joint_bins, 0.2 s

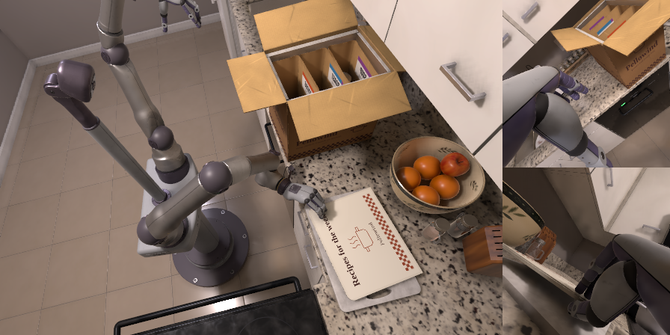R joints -22 51 94 60 -90 -44, 644 -229 55, 60 -57 -57, 39 -41 82, 10, tips 19 18 136, 22 45 134, 5 45 131, -12 55 133. L joints -30 -14 57 -34 107 4, 236 413 435, 0 0 -100, -100 0 0, 106, tips 17 12 136, 28 -115 137, 6 -116 138, -18 -116 134. Camera 462 -597 1010, -5 53 -85, 99 -10 -12

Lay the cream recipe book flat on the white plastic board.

128 126 127 132 135 123 38 128 125 128 129 135 129 128 134 130 127 133 128 128 128 128 128 128 128 255 128 128 128 128 128 128 128 128 128 128 128 128
